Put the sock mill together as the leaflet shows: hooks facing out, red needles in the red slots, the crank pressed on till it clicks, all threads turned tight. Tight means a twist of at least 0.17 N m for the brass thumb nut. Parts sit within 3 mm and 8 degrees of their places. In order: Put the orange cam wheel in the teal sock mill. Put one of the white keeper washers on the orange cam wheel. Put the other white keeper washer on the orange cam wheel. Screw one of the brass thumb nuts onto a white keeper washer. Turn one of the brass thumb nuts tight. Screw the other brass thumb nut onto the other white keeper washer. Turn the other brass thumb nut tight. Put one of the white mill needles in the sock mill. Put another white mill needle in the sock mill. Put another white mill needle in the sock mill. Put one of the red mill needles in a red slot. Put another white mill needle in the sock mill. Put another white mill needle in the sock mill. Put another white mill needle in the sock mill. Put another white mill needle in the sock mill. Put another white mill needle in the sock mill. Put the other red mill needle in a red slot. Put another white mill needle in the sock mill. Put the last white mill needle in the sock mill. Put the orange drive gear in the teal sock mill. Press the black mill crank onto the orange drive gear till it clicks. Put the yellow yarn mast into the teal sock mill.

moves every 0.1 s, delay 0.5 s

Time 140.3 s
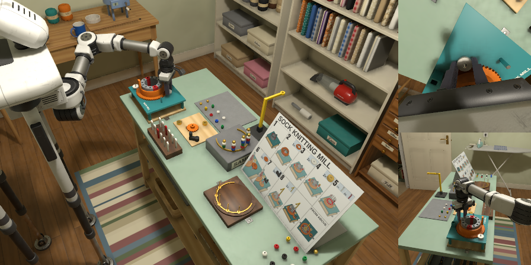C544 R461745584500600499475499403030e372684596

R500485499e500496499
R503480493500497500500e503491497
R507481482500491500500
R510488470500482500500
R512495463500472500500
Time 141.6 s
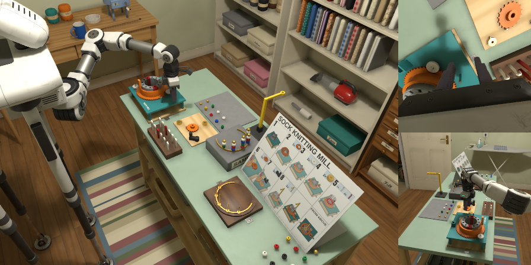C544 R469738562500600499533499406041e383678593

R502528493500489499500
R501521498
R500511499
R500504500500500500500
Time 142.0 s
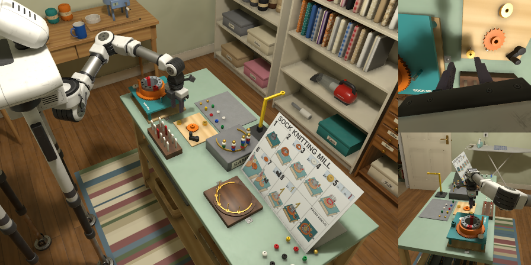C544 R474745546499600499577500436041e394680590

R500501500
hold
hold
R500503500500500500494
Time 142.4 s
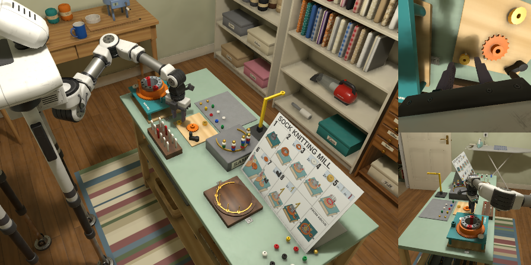C544 R475756543500600499585500447041e399683590

R499507500
R499511500
R500513500
R500511501
R500507501
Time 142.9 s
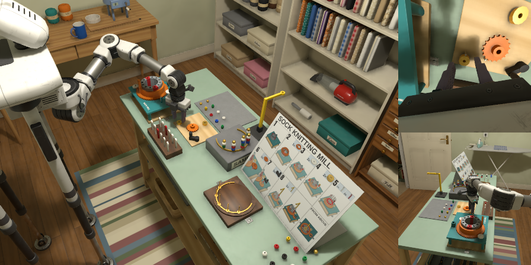C544 R475756543500600499585500448041e399683590

hold
hold
hold
R500500500500500500480
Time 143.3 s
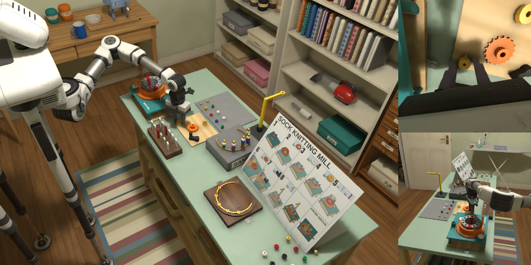C544 R475761543500600499585500448035e399685590

hold
hold
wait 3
R500493500
R500482500
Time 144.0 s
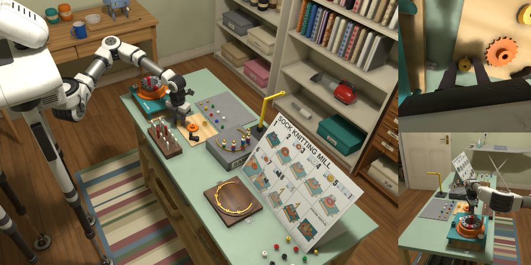C544 R475762543500600499585500448035e400686590

R496469506500496500500
R489459517500489500500
R483456526500482500500e469488507
R478461531500475501500e465497510
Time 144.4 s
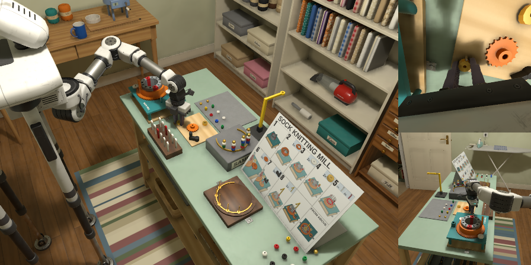C544 R474762543500600499585500448023e400686590

R475469534499470501500e462496508
R472473535500468500500e461502508
R470475535500468500500e459501506
R468478536500469501500
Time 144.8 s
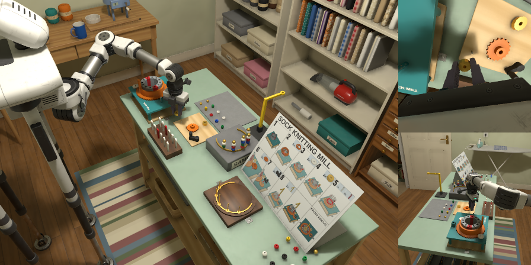C544 R472748548500600499590499457023e394679590

R467480535500469501500
R465480533500468500500
R463481531500468500500
R461483531500468501500
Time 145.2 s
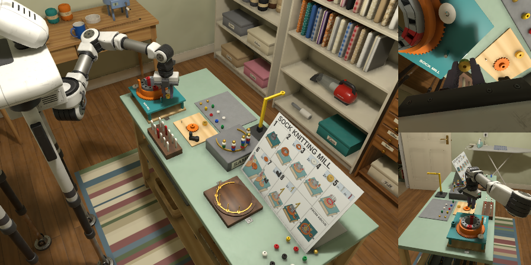C544 R460734562501600499600499500023e378679594

R460488530500469501500e458492488
R458493528500469501500e459504491
R458504526500471500500e461516494
R461517523500474500500e463517493
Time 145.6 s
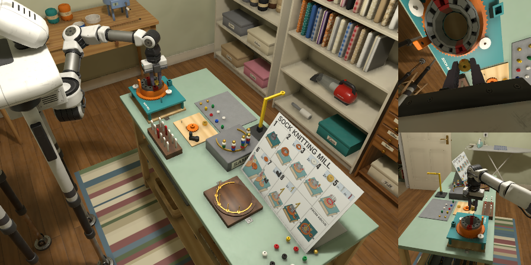C544 R446725577501600499589500546023e359674593

R471529516500481501500e472514494
R484537508500489501500e485514499
R494534503501495500500
R499524501501498500500
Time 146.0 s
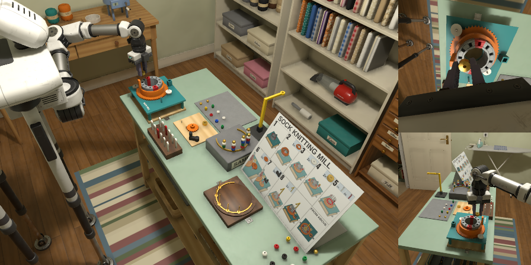C544 R428721589501600499558501581023e341671588

R500513500
hold
hold
hold
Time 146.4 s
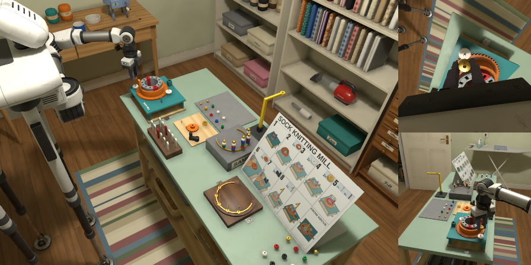C544 R418734595500600499536501593023e329678586

R500501500
R501503500
R501504500
R500505500
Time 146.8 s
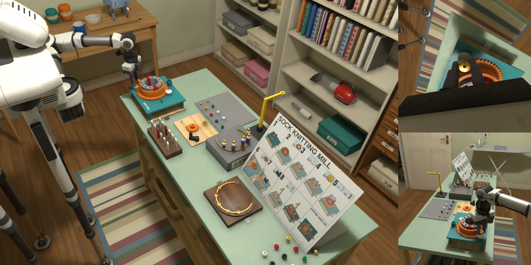C544 R417739595500600499536500593023e328681586

R500507500
R500508500
R500506500
hold
R500501500500500500500
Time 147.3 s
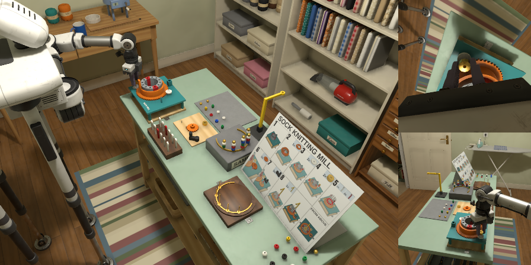C544 R418740595500600499536500593023e328681587

hold
R500501500500502500500
R500501500500513500500
R500501500500527500500
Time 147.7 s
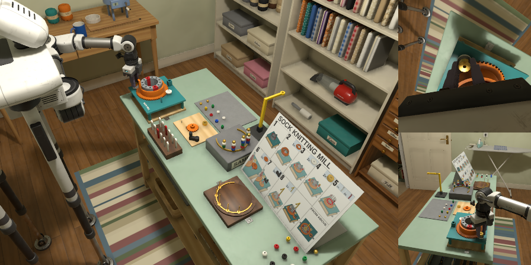C544 R417742595500600499536501593023e328682587

R500501500500542499500
R500501500500553500500e500519505
R500501500500557500500
R500501500499558500500
R501501500499559500500
R501501500499559500500
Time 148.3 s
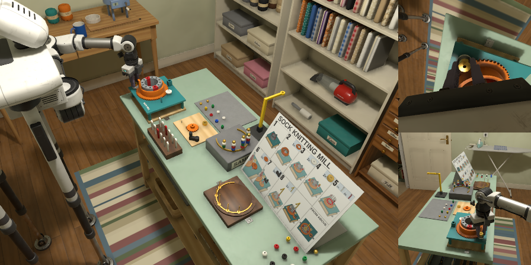C544 R417742595500600499553501585023e328684587

R501501500500559500500e502518504
R501501500500559500500
R500501500499559500500e501499500
R500501500499559500500
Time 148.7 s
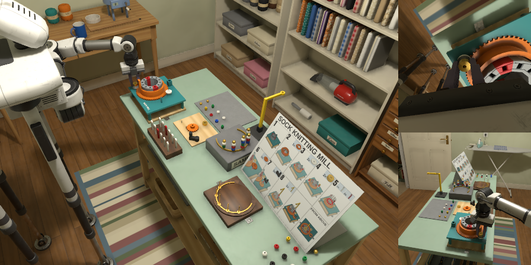C544 R418742595500600499598500520023e328691589

R500501500500559500500
R501501499499558500500e500504501
R501501499499558500500e499494499
R500501499499558499500
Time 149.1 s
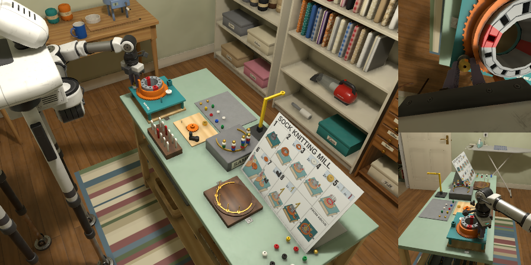C544 R418742595500600499579499439023e329697591

R500501499499558500500
R500501499499558500500e499496499
R500501499499558500500
R500501499500558500500e501505501
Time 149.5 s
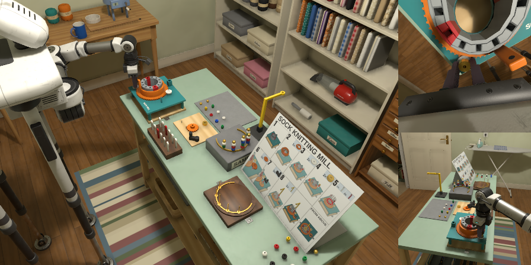C544 R418742595500600499504499400023e329697591

R500501499499559500500e500506501
R500501500499559500500e499495499
R500501500500558500500
R500501500500558500500
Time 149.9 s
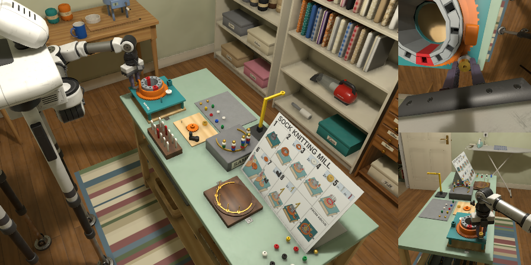C544 R418742595501600499427500432023e329696590

R500501500499558500500e501504501
R500501500500556500500e500494499
R500501500500547500500
R500501500500536500500
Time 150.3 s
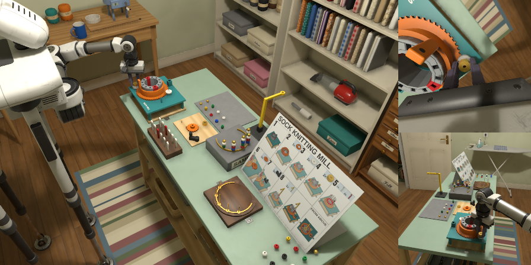C544 R418742595501600499401501512023e328696590

R500501500500520500500
R500501500500507500500
hold
hold
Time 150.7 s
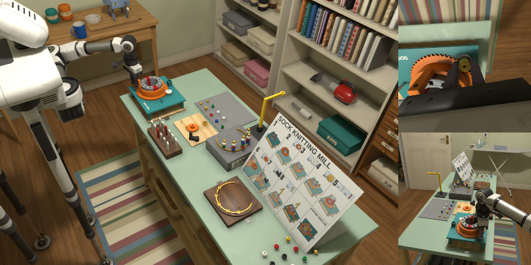C544 R417742595500600499443501582023e328697590

R500501500500500500510
R500501500500500500506
hold
hold
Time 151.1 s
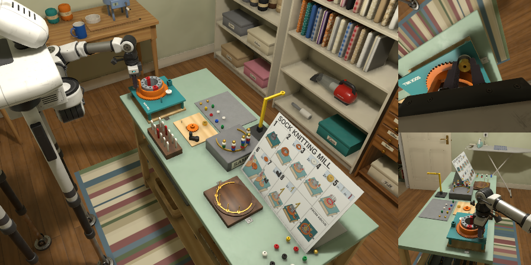C544 R417742595500600499474501597023e329698591

hold
R500500500500499500500
R500494500
R500485500
R500482500500496500500
R500487500500488500500e500487498
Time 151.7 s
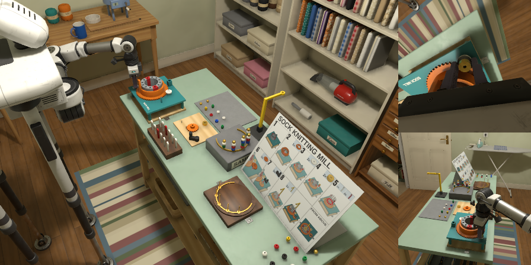C544 R417743595500600499474501597029e329698591

R500493500500476500500e499486497
R500497500500462500500
R500499500500452500500
R500500500500447500500
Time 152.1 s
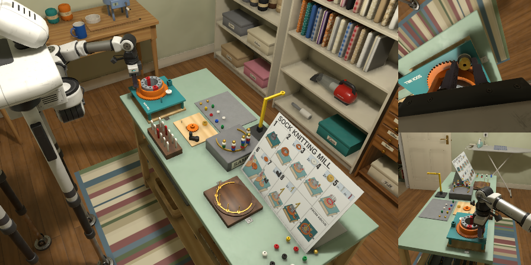C544 R417740595500600499474501596029e329697591

R500500500500445500500
R500500500500444500500
R500500500500444500500e499479493
R500500501500444500500
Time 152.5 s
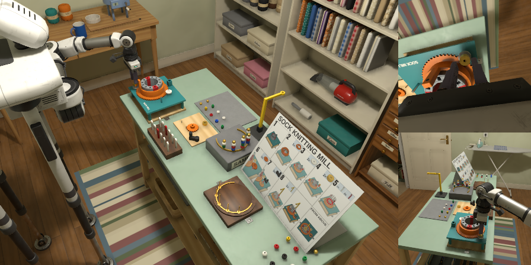C544 R417736595500600499442501582029e329691589

R500499501500444500500e499487495
R500500500500444500500e499497499
R500500500500444500500
R500500500500444500500e499501500
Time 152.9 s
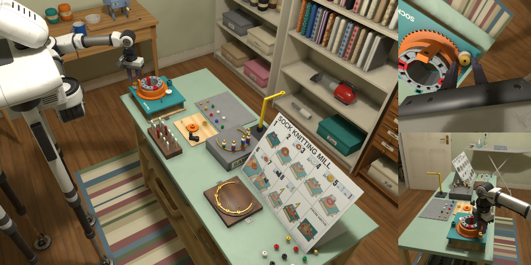C544 R417736595500600499401500515029e328684588

R500500500500444500500
R501500500500444500500e500503501
R500499500501444500500e500501500
R500500500501444500500e499505502
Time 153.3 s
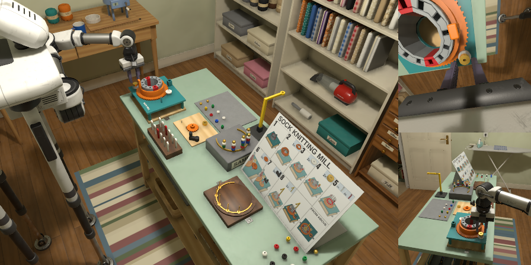C544 R417736595500600499423499437029e328678585

R500500500500444500500e500502501
R501500500500444500500e500499500
R500500500500444500500e501500500
R500500500500444500500
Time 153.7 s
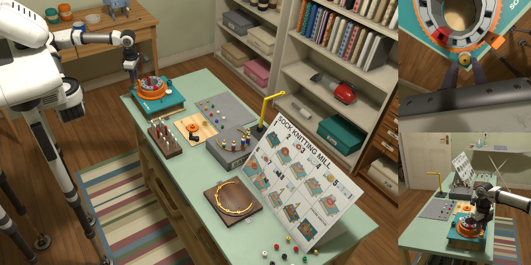C544 R417736595500600499495499400029e328678585

R500500500500444500500e499500500
R500500500500444500500e499501500
R500501500500445500500e500506502
R500502500500445500500e500500500
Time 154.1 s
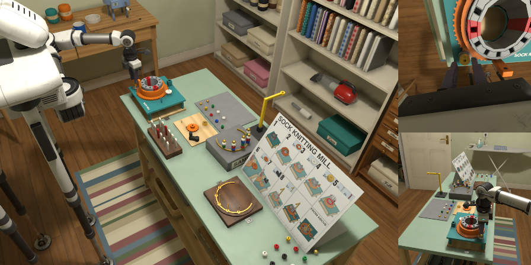C544 R418736595500600499570499429029e328678585

R500507500500446500500e500500500
R500513500500448500500e500506502
R500514500500454500500e500503501
R500512500500462500500e501497499
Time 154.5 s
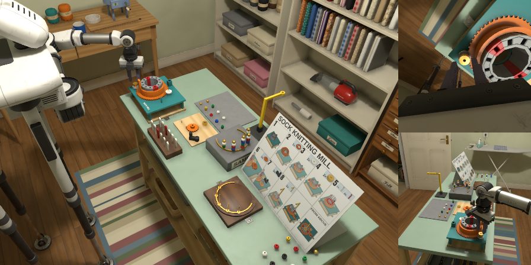C544 R418736595501600499600499504029e328678585

R500507500500472500500e501494498
R500503500500482500500e501496499
R500500500500490500500
hold
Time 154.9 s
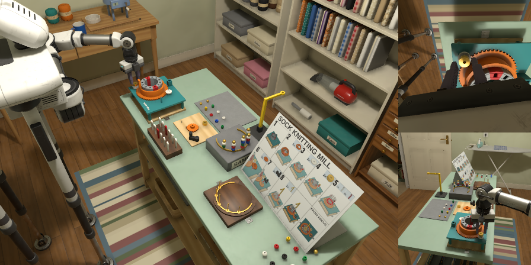C544 R418739595501600499567500574029e328679586

hold
hold
R500500500500500500486
hold
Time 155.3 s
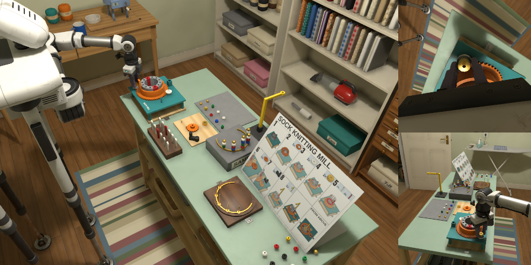C544 R418742595501600499529501596029e328678585

hold
hold
hold
hold
R500501501500507500500
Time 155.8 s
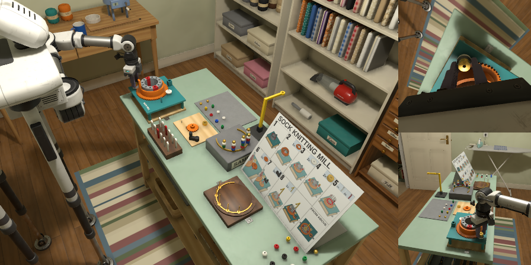C544 R418742595501600499525501597029e328677585

R500501500500520500500
R500501500500535500490
R500501500500549500500
R500501500500557500500
R500502500500559500500e500521506
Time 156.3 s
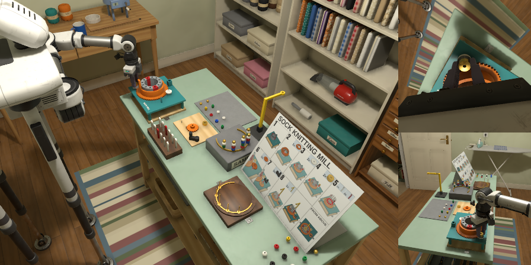C544 R418742595501600499526501596023e328677585

R500502500500559500500
R500502500500560500500
R500502500500560500500
R500502500500559500500
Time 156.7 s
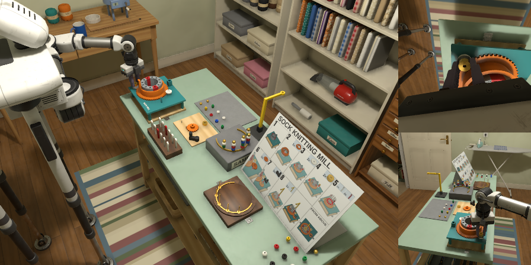C544 R418742595501600499575500566023e328681586

R500502500500559500500e501518504
R500502500499560500500
R500502500499560500500
R500502500500559500500e500500500
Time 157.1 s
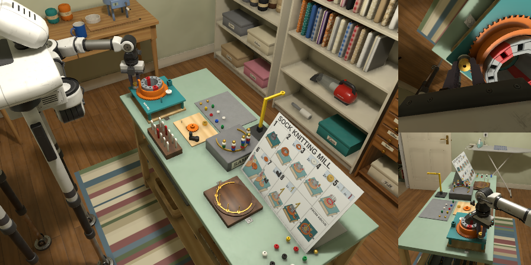C544 R418742595500600499599500484023e328689589

R500502500500559500500
R500502500499559500500
R500502500499559500500e499501500
R500502500499560500500e497492498
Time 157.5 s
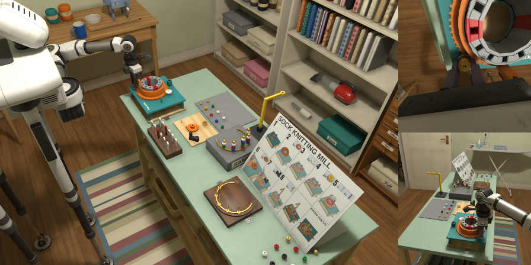C544 R417742595500600499551499414023e328696590

R500502499499560500500
R500502499499559500500
R500502499499559500500e498496499
R500502499499559500500
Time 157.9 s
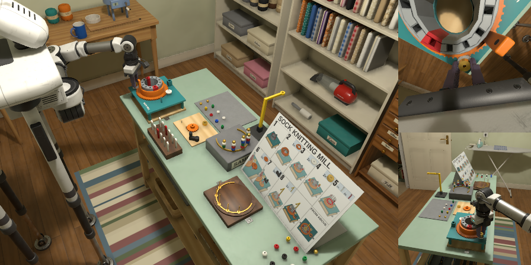C544 R417742595500600499467499406023e329698591

R500502499499559500500
R500502499499560500500e501506501
R500502499499560500500e499495499
R500502499499559500500
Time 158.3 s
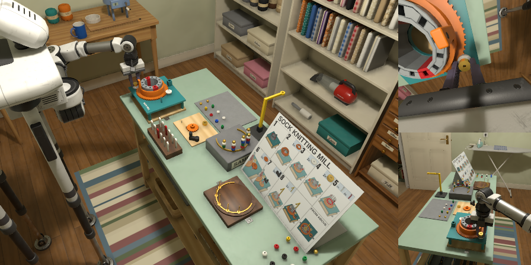C544 R417742595500600500406500466023e329698591

R500502499499553500500
R500502499499543500500
R500502499499528500500
R500502500499513500500
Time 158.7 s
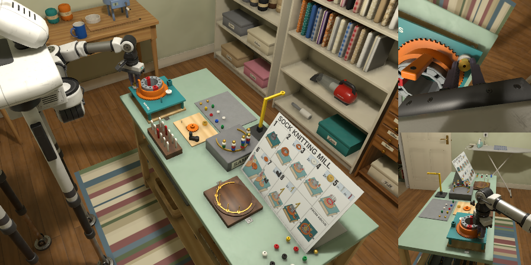C544 R418742595501600499414501551023e329697591

hold
hold
R500502499500499500510
R500502499500499500506
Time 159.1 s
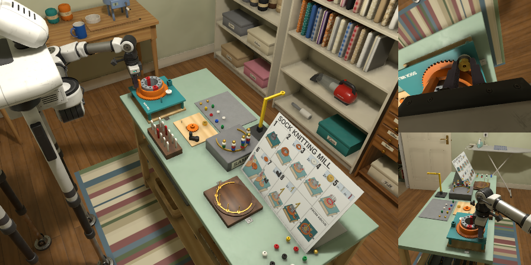C544 R418742595501600499468501595023e329699591

hold
hold
R500498500
R500490500
R500482500500499500500
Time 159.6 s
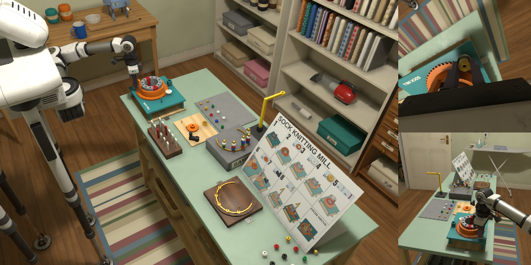C544 R418742595501600500474501597023e329699591

R500484500500492500500
R500490500500483500500
R500496501500469500500
R500498501500456500500
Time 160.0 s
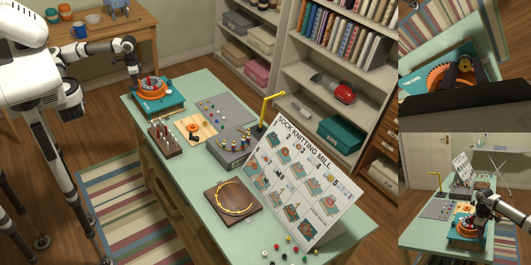C544 R418742595501600499474501596033e329700591

R500500500500449500500e497482495
R500500500500446500500
R500500500500444500500
R500500500500444500500
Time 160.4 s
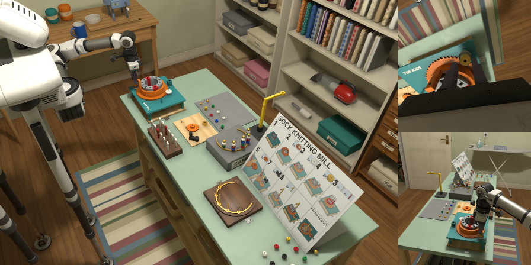C544 R418736595501600499457501590029e329696591

R500499500500444500500
R500499500500444500500
R500500501500444500500
R500500500500444500500e499489496
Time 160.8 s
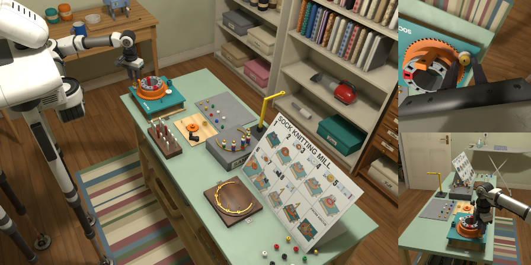C544 R418736595500600499406501535029e328689589

R500500500500444499500e499496498
R500500500500444499500e499496498
R500500500500444500500e500501500
R500500500500444500500e501500500
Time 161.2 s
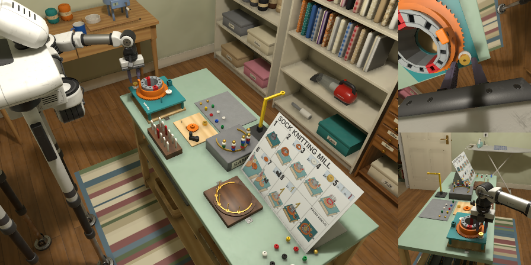C544 R418736595500600499411500454029e328681586

R500500500500445500500e501505502
R500500500500444500500
R501500500500444500500e500502501
R500500500500444500500
